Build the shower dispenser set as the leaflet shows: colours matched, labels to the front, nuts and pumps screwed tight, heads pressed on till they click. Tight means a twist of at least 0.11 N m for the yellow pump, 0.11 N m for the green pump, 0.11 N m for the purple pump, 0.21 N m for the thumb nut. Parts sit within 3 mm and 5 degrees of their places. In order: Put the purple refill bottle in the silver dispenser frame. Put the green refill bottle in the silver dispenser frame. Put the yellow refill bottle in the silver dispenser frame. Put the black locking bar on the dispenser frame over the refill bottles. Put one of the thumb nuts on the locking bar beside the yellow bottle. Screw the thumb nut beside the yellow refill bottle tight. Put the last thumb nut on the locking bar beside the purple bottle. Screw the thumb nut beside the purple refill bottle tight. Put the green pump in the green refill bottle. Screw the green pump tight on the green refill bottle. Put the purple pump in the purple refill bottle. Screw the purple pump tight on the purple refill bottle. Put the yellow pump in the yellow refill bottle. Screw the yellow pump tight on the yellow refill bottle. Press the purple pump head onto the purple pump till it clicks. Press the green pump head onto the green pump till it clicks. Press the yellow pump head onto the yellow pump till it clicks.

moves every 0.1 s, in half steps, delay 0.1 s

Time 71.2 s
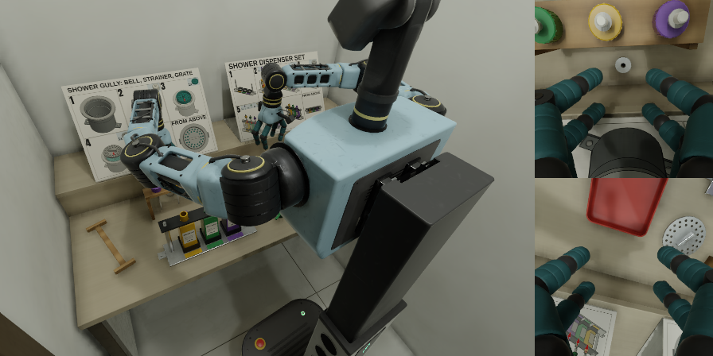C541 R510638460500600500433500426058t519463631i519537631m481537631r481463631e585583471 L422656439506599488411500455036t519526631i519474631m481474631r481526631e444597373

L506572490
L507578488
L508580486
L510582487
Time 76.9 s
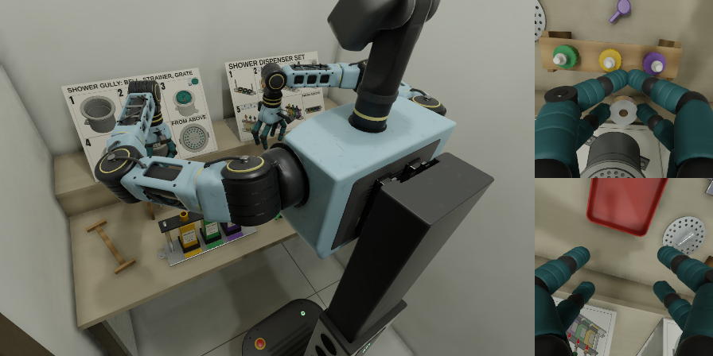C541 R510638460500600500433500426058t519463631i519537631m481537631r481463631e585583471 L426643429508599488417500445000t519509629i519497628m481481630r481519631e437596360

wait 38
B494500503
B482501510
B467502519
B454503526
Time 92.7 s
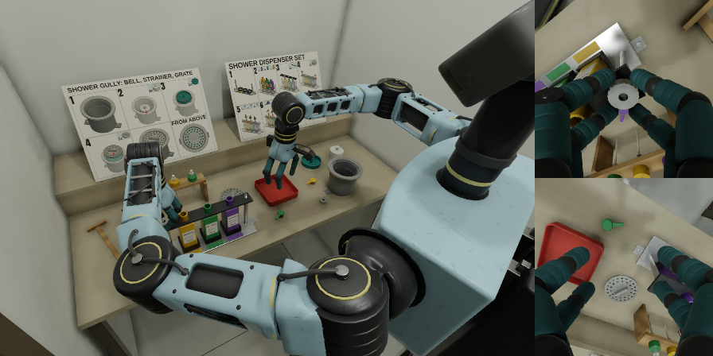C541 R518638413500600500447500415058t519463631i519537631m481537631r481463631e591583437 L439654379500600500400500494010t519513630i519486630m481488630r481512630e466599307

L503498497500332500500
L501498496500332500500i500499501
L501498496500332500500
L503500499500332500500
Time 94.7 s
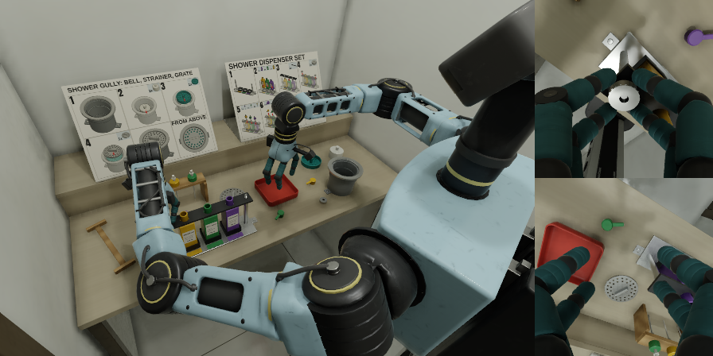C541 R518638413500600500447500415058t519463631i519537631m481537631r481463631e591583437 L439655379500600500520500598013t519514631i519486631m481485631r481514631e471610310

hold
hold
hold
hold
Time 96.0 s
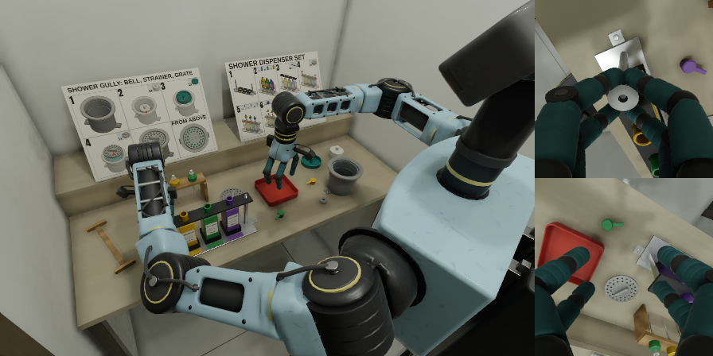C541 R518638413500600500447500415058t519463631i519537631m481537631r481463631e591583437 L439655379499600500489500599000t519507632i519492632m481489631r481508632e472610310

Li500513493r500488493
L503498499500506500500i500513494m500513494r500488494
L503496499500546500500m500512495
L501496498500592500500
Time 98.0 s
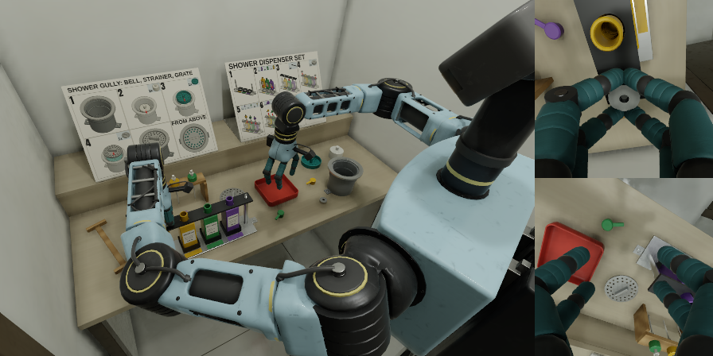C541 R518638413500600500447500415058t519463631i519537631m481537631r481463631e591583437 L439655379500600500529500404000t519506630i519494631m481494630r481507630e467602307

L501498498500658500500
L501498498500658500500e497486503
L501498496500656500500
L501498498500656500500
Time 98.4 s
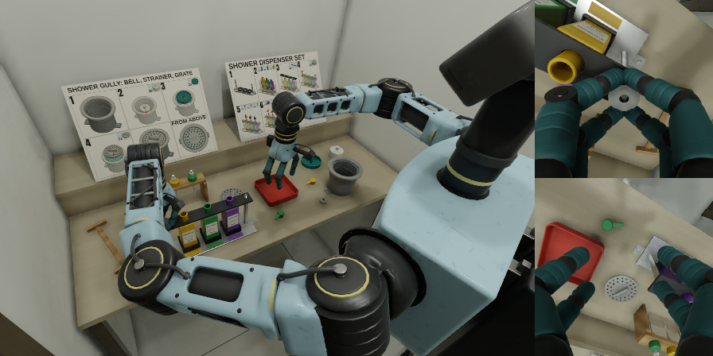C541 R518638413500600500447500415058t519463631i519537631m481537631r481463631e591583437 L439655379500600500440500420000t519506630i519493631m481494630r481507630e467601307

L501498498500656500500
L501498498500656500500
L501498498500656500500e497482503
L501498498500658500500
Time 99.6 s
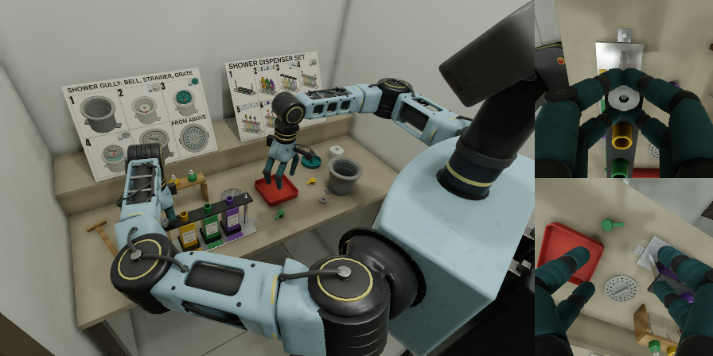C541 R518638413500600500447500415058t519463631i519537631m481537631r481463631e591583437 L439655379500600500448500585000t519506630i519493631m481494630r481507630e466597307

L501496498
L501496498499492502500t499497499i500508496m500507497r500493497
L501494498499452502500t499504500i500499499m500498499r500501499
L501496498500408500500t499508501i500493500m500493501r500507501
L503496499500372500500t500508500i500492500m500492500r500508500
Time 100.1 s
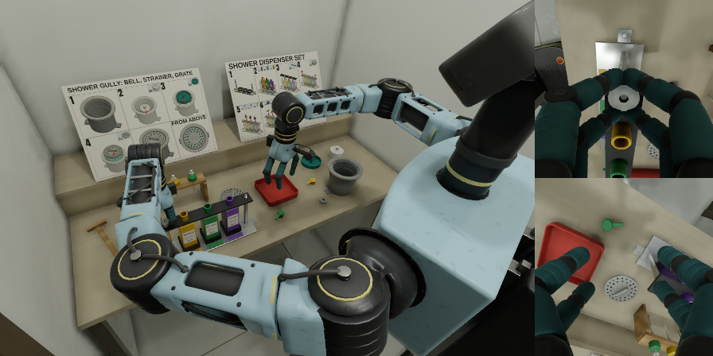C541 R518638413500600500447500415058t519463631i519537631m481537631r481463631e591583437 L439655379500600500444500583000t519507631i519493631m481493631r481507630e466597307

L503498497500354500500t500507501i500492501m500494501r500509501
L503498499500348500500t500503500i500494500m500496500e503504508
L503498499500346500500i500498500m500499500r500502500
L503498499500344500500r500499500
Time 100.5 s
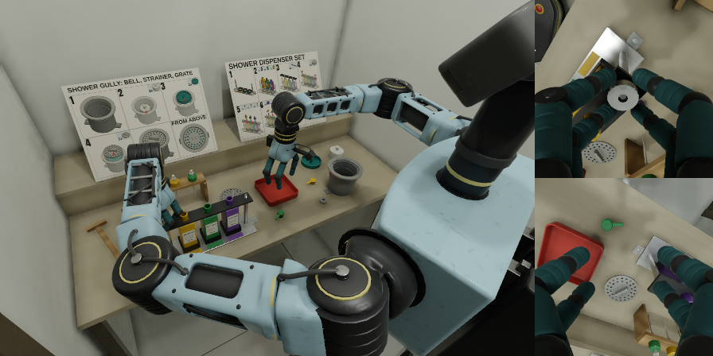C541 R518638413500600500447500415058t519463631i519537631m481537631r481463631e591583437 L439655379500600500403500526014t519515631i519485631m481485631r481515631e466598307

L503498499500344500500t500499500i500501500m500501500
L503500497500344500500
L503498499500344500500i500501500
L503498499500342500500
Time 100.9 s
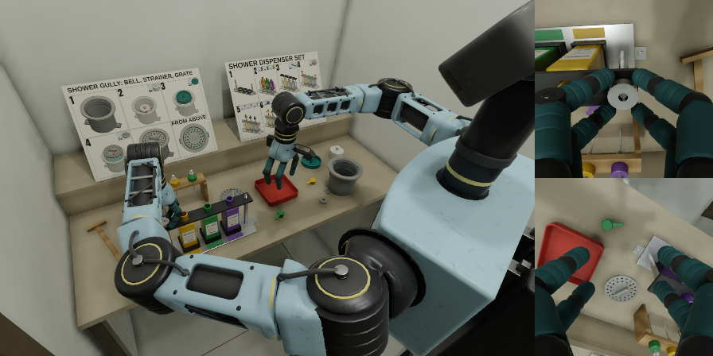C541 R518638413500600500447500415058t519463631i519537631m481537631r481463631e591583437 L439655379500600500416500446014t518515631i519485631m481485631r481515631e467599307

L503498499500342500500e504508506
L503498499500344500500
L503500499500344500500
L503500499500344500500
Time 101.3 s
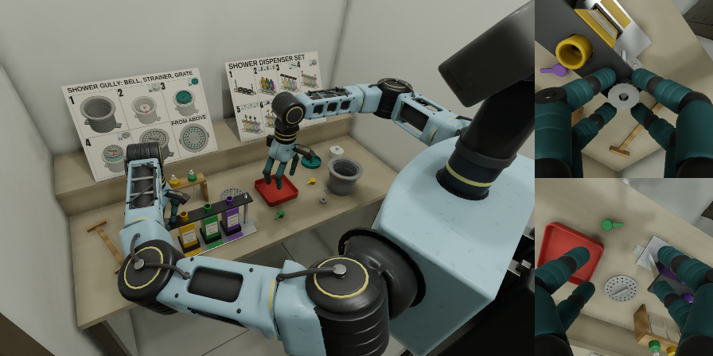C541 R518638413500600500447500415058t519463631i519537631m481537631r481463631e591583437 L439655379501600500474500404013t518514631i519485631m481485631r481515631e467601308

L503500497500344500500
L503498497499344502500
L503498499499344502500e506506502
L503498499501344503500
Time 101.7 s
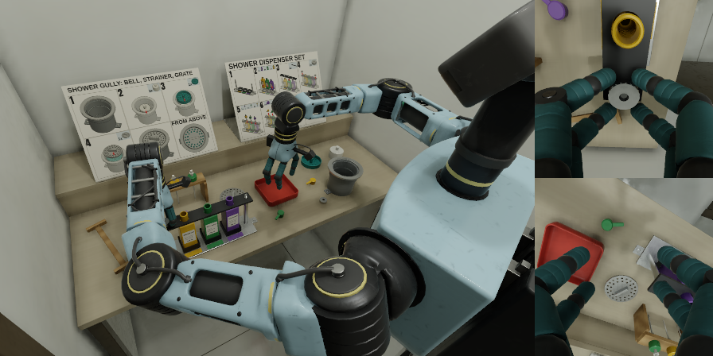C541 R518638413500600500447500415058t519463631i519537631m481537631r481463631e591583437 L439655379501600500562499421013t518514631i519485631m481485631r481515631e468603308

L503498499501344503500
L503498499502344501500
L503498499500344500500
L503498499500344500500
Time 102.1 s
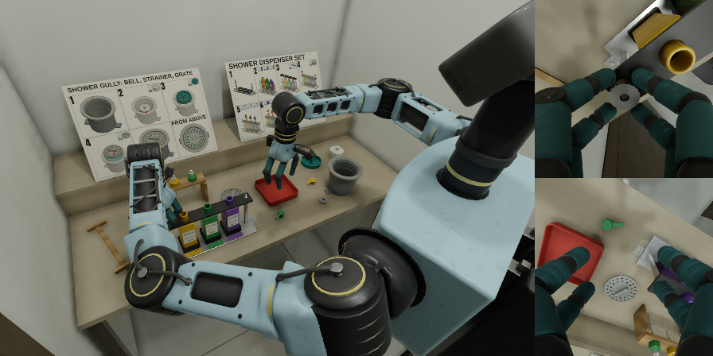C541 R518638413500600500447500415058t519463631i519537631m481537631r481463631e591583437 L439655379500600500598500482013t518514631i519485631m481485631r481515631e469605308

L503498499500344500500
L503500497499344502500e509512506
L503500497499344502500
L503500499499344502500
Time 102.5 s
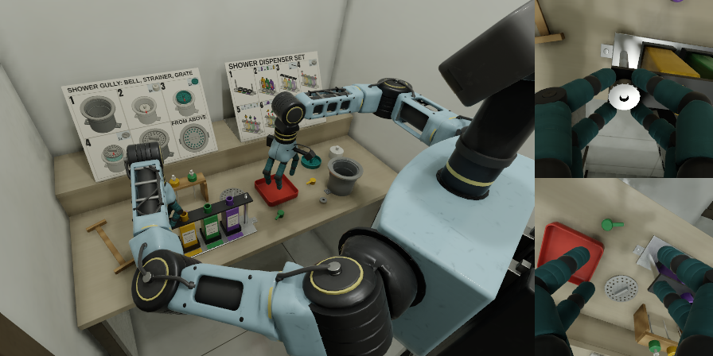C541 R518638413500600500447500415058t519463631i519537631m481537631r481463631e591583437 L439655379500600500573500569013t518514631i519485631m481485631r481515631e470608309

L503498499500352500500
L503498499500390500500
L503498499500434500500
hold
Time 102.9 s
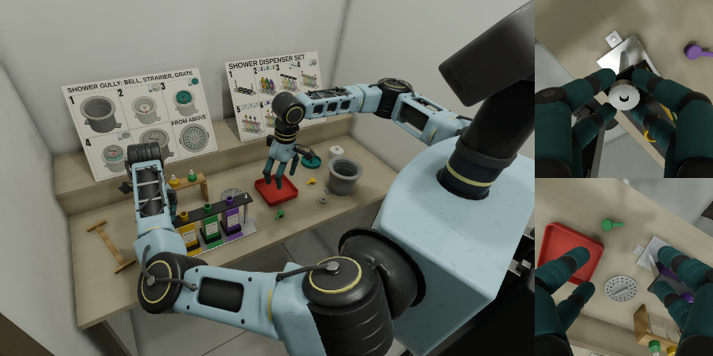C541 R518638413500600500447500415058t519463631i519537631m481537631r481463631e591583437 L439655379500600500503500600013t518514631i519485631m481485631r481515631e471610310

hold
hold
hold
Lt500495500i500505500m500505500r500495500
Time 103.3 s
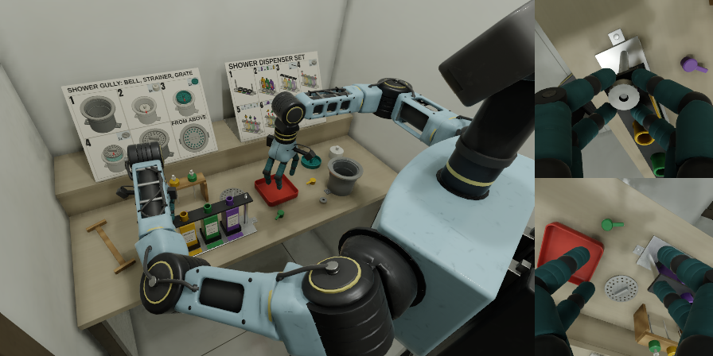C541 R518638413500600500447500415058t519463631i519537631m481537631r481463631e591583437 L439655379500600500490500600013t518514631i519485631m481485631r481515631e472610310

hold
Lt500495500m500505500r500495500
Lt500495500i500505500m500505500r500495500
Lt500495500i500505500m500505500r500495500
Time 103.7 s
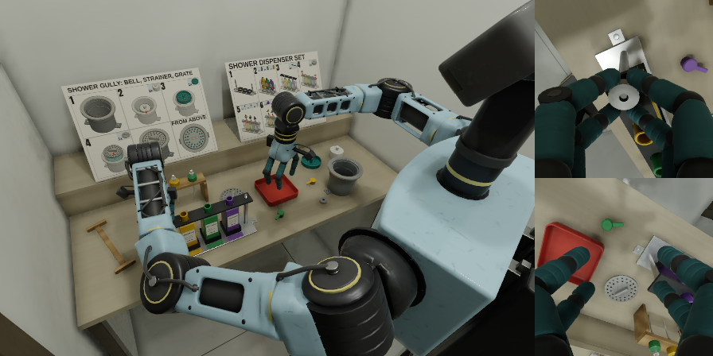C541 R518638413500600500447500415058t519463631i519537631m481537631r481463631e591583437 L439655379500600500491500600004t518510631i519489631m481489631r481511631e472610310

Lt500501500m500501500r500495500
L501498498499508502500t500498499i500502499m500503499r500498499
L501500498499546502500t500495498i500506497m500508497r500494497
L503500499500590500500t500491496i500510494m500512494r500489494
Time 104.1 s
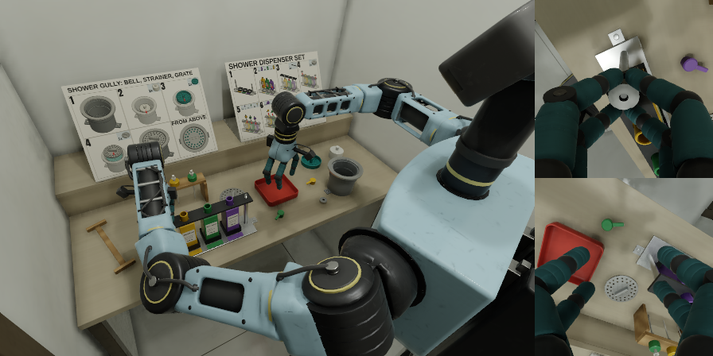C541 R518638413500600500447500415058t519463631i519537631m481537631r481463631e591583437 L439655379500600500493500600000t519508631i519492631m481491632r481508632e472610310

L503500497500628500500t500494497i500509496m500510495r500490495
L501498496500646500500i500509496e488480493
L501498498500652500500t500494498i500510496m500510496r500489496
L501496498501654498500i500512495m500511495r500488495
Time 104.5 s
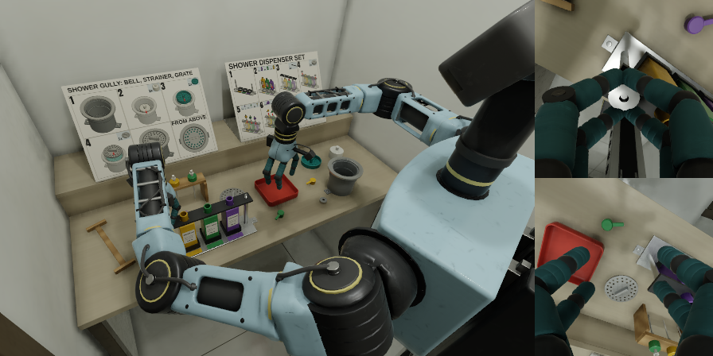C541 R518638413500600500447500415058t519463631i519537631m481537631r481463631e591583437 L439655379499600500554501584000t519505630i519493630m481494630r481507631e471609309

L503498499501656498500t499493497r500487494
L501498498501656498500
L503498499500658500500
L503498499500658500500i500513494m500511494
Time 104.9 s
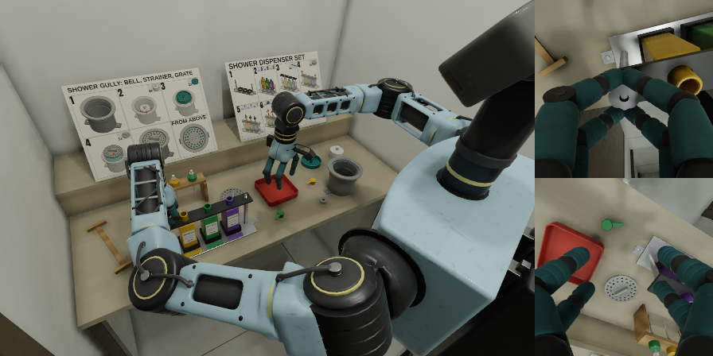C541 R518638413500600500447500415058t519463631i519537631m481537631r481463631e591583437 L439655379500600500598500518000t519505630i519493631m481496630r481506630e469606308

L503496499500658500500m500509495e494480500
L503496499500656500500
L503496499500656500500
L503496499500656500500
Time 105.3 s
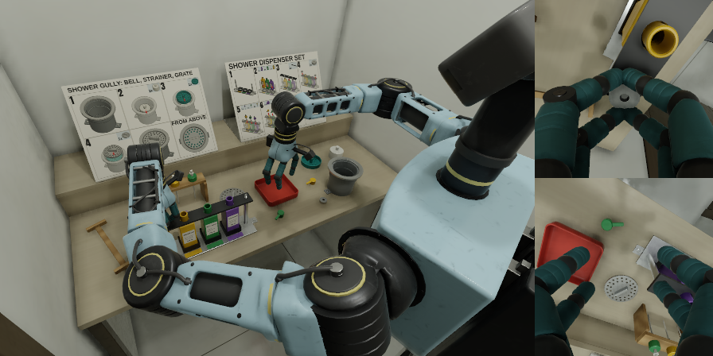C541 R518638413500600500447500415058t519463631i519537631m481537631r481463631e591583437 L439655379500600500579500439000t519505630i519493631m481497629r481504630e468604308

L503496499498656499500
L503498497498656499500
L503498497498656499500
L503496497500656500500e494482504
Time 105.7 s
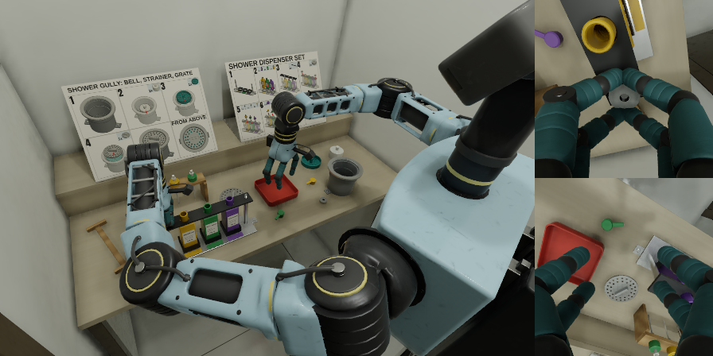C541 R518638413500600500447500415058t519463631i519537631m481537631r481463631e591583437 L439655379500600500508500400000t519505630i519493631m481497629r481504630e468602307

L503496497500656500500
L503496497500656500500
L501496496500658500500
L501498496500658500500
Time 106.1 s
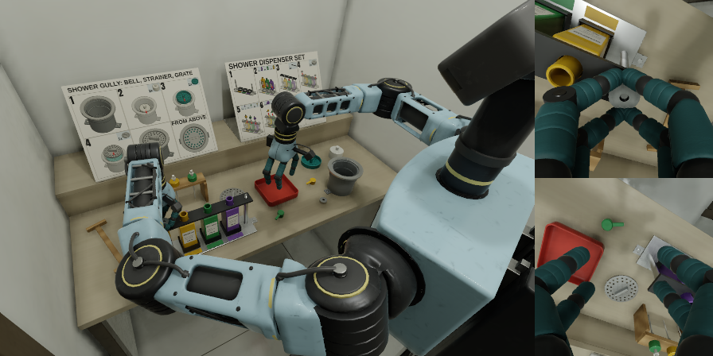C541 R518638413500600500447500415058t519463631i519537631m481537631r481463631e591583437 L439655379501600500440500420000t519505630i519493631m481497629r481503630e467600307

L501498496500656500500
L501496496500656500500
L501496496500656500500
L501496496500656500500e497486503
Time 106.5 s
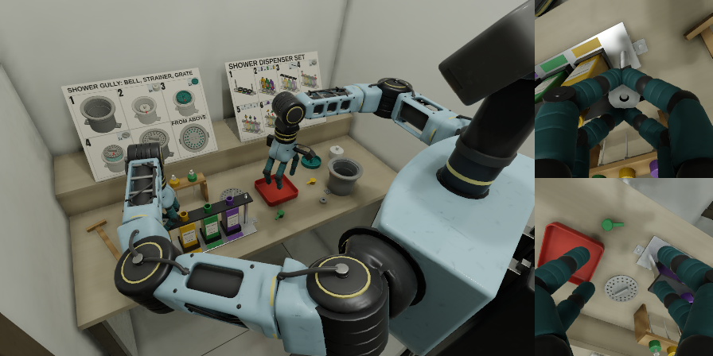C541 R518638413500600500447500415058t519463631i519537631m481537631r481463631e591583437 L439655379501600499400501502000t519505630i519493631m481497629r481503629e466599307

L501496496502656501500
L501498496502650501500
L501496498502610501500
L501496498500566500500
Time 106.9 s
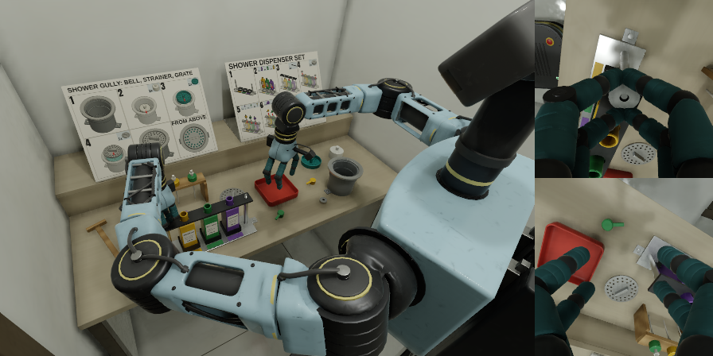C541 R518638413500600500447500415058t519463631i519537631m481537631r481463631e591583437 L439655379500600500433500574000t519505630i519493631m481497629r481503630e466597307

hold
hold
hold
hold
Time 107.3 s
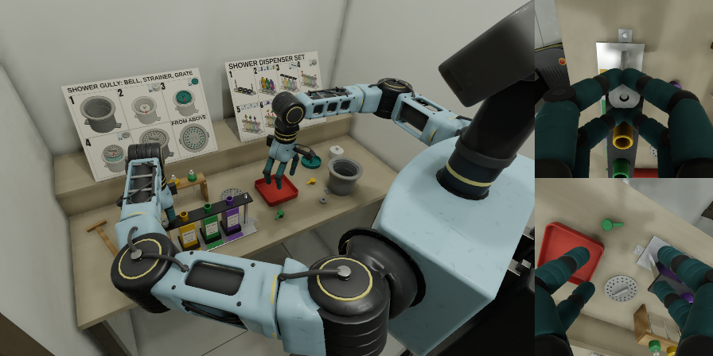C541 R518638413500600500447500415058t519463631i519537631m481537631r481463631e591583437 L439655379500600499449501586000t519505630i519493631m481497629r481503629e466597307

Li500512494m500508496
L501494498502492501500t499497498i500508496m500504498r500496497
L501494498502452501500t499504500i500499499m500495501r500504500
L501496498501408503500t499509501i500493501m500489502r500510502
L501496498499370502500t499509501i500492501m500489502r500511502
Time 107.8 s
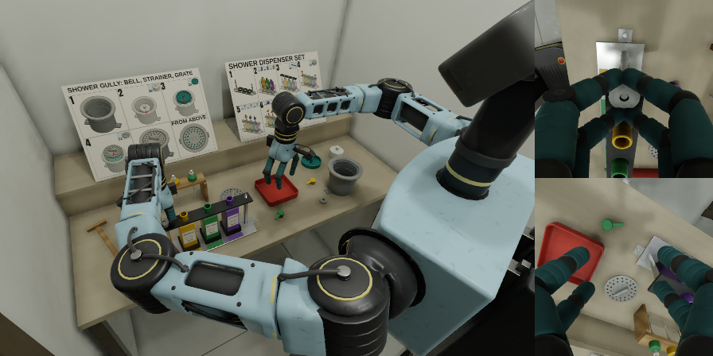C541 R518638413500600500447500415058t519463631i519537631m481537631r481463631e591583437 L439655379500600500447500585000t519505630i519493631m481497629r481504629e466597307

L501496498500352500500t500509501i500492501m500489501r500512502e503502508
L501498498500344500500t500505500i500496500m500494500r500509501
L503498499500344500500t500501500i500499500m500498500r500503500
L503500499500344500500t500499500m500501500r500499500
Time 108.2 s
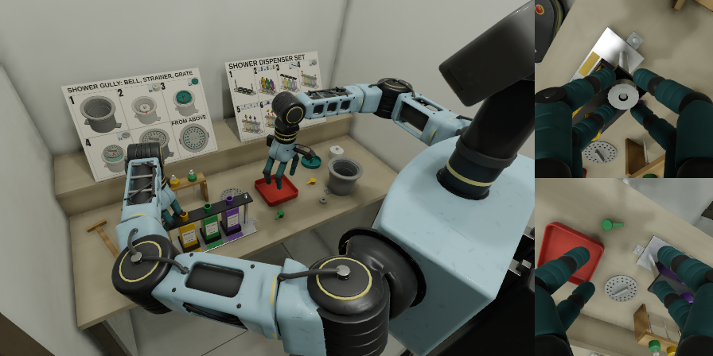C541 R518638413500600500447500415058t519463631i519537631m481537631r481463631e591583437 L439655379500600500403500526015t518516631i519485631m481484631r481516631e466598307

L503498499500344500500t500498500i500501500
L503500499500344500500
L503498499500344500500
L503500497500344500500e503508503
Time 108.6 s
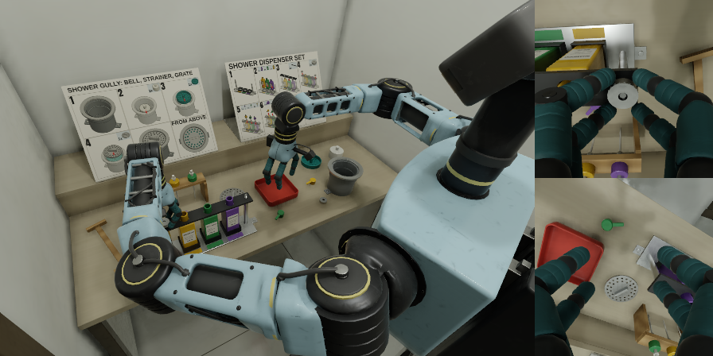C541 R518638413500600500447500415058t519463631i519537631m481537631r481463631e591583437 L439655379500600499416500446013t518515631i519485631m481485631r481515631e467599307

L503500497500344500500
L503498499500344500500
L503498499500344500500
L503498499500344500500
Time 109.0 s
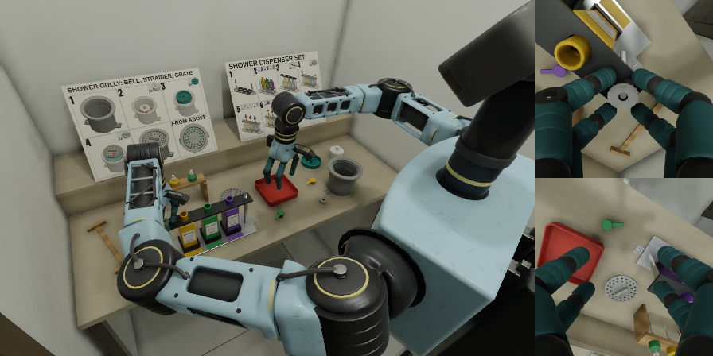C541 R518638413500600500447500415058t519463631i519537631m481537631r481463631e591583437 L439655379501600500483500401013t518514631i519485631m481485631r481515631e467601307

L503498499499344502500
L503498499499344502500e505508504
L503498499499344502500
L503500499502342501500
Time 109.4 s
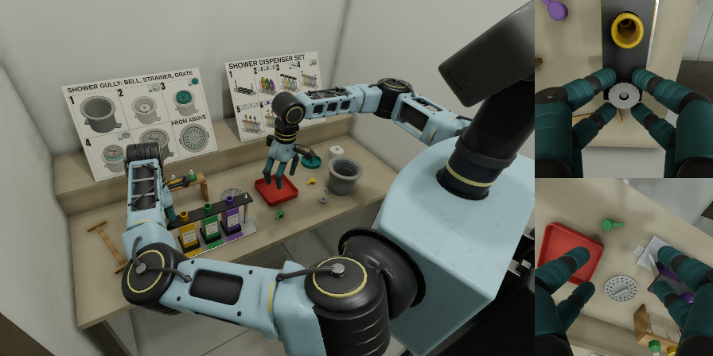C541 R518638413500600500447500415058t519463631i519537631m481537631r481463631e591583437 L439655379501600500553499415013t518514631i519485631m481485631r481515631e468603308

L503500497502342501500
L503500497502344501500
L503498497499344502500
L503498499500344500500e507510509
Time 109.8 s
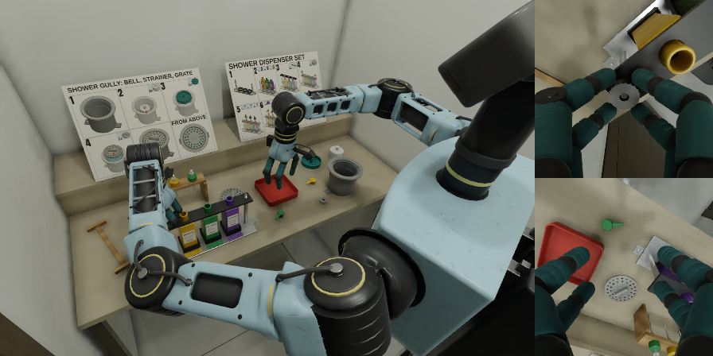C541 R518638413500600500447500415058t519463631i519537631m481537631r481463631e591583437 L439655379500600501600500493013t518514631i519485631m481485631r481515631e469605308

L502498501499344502500
L503498499500344500500
L503498499499344502500
L503498499500344500500
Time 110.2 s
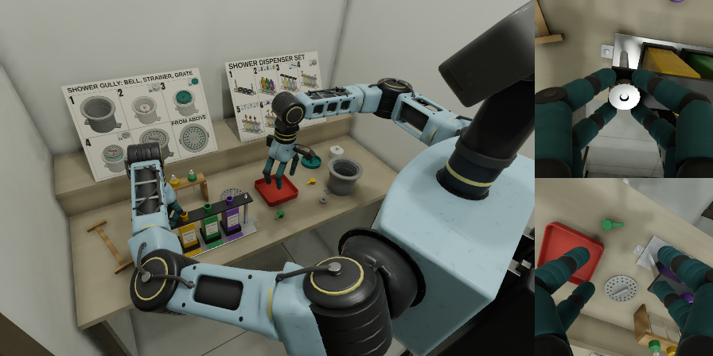C541 R518638413500600500447500415058t519463631i519537631m481537631r481463631e591583437 L439655379500600500573500569013t518514631i519485631m481485631r481515631e470607309

L503500499500352500500
L503500499500390500500
L503500499499434502500
hold
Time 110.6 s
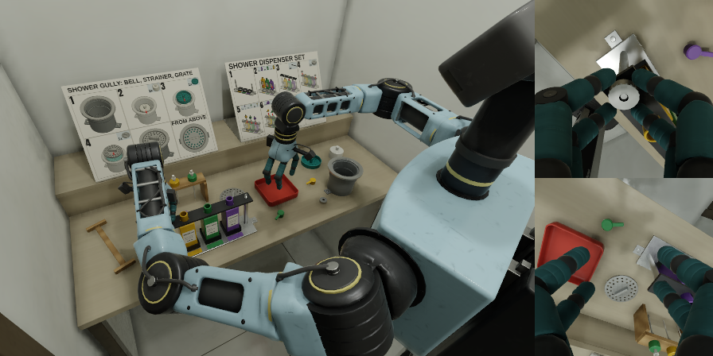C541 R518638413500600500447500415058t519463631i519537631m481537631r481463631e591583437 L439655379500600500511500599013t518514631i519485631m481485631r481515631e472610310

hold
hold
hold
Lt500495500i500505500m500505500r500495500
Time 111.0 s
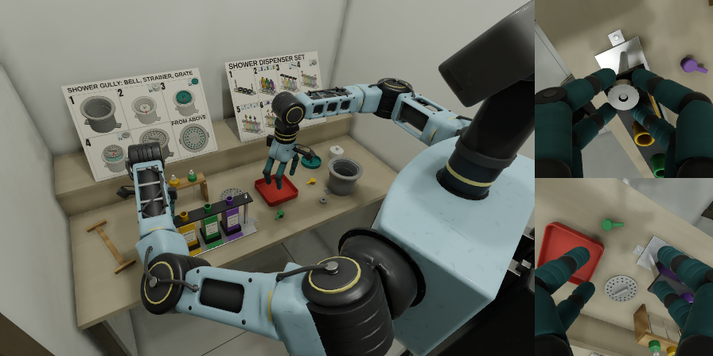C541 R518638413500600500447500415058t519463631i519537631m481537631r481463631e591583437 L439655379500600500491500600013t518514631i519485631m481485631r481515631e472611310

hold
Li500505500m500505500r500495500
Lt500495500i500505500m500505500r500495500
L503498497500508500500t500495500i500505500m500500499r500494500e496492500
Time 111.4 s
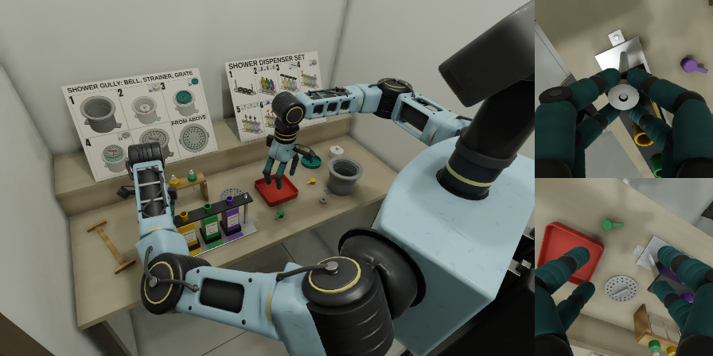C541 R518638413500600500447500415058t519463631i519537631m481537631r481463631e591583437 L439655379500600500491500600004t518510631i519490631m481489631r481511631e472611310

L501498496500546500500t500501500i500506500r500494500e493488497
L501498496500590500500t500498499i500505498m500506498r500495498
L503498497500628500500t500495497i500509495m500511496r500491495
L503498499500646500500t500493497i500509495m500512496r500490494
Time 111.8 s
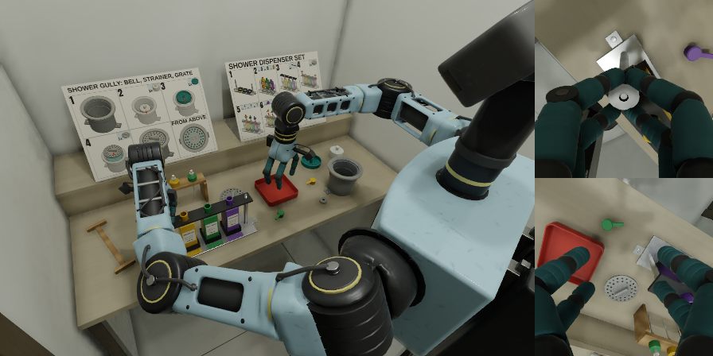C541 R518638413500600500447500415058t519463631i519537631m481537631r481463631e591583437 L439655379500600500517500598000t519508631i519493632m481491631r481508632e471610310

L503498499500652500500t500493497i500510494m500511495r500489494
L503498499500654500500t500493497i500511494m500511495r500488494
L503498499501656498500e490478498
L503496499501656498500
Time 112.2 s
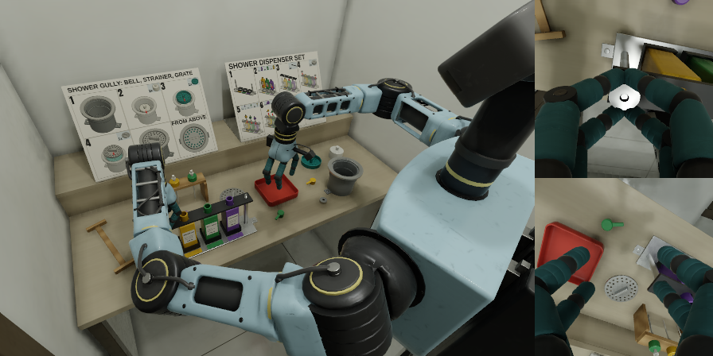C541 R518638413500600500447500415058t519463631i519537631m481537631r481463631e591583437 L439655379499600500583500556000t519506630i519494630m481494630r481507631e470608309

L503496499501656498500
L503496499500656500500
L503496499500658500500
L503496499500658500500i500512494m500511495r500488494
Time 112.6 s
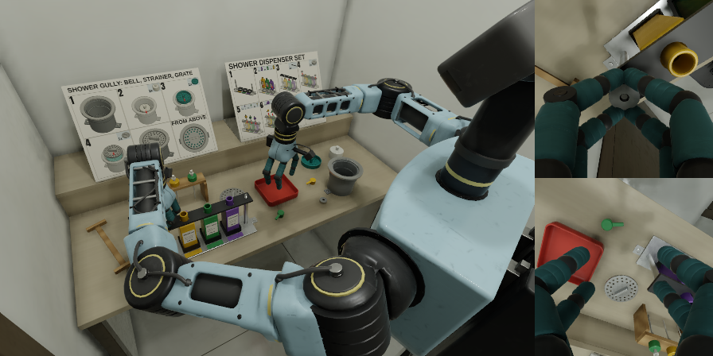C541 R518638413500600500447500415058t519463631i519537631m481537631r481463631e591583437 L439655379500600500597500476000t519506630i519493630m481494630r481507631e468605308

L503496499500656500500
L503496497500656500500e494482504
L503498497500656500500
L503498497500656500500
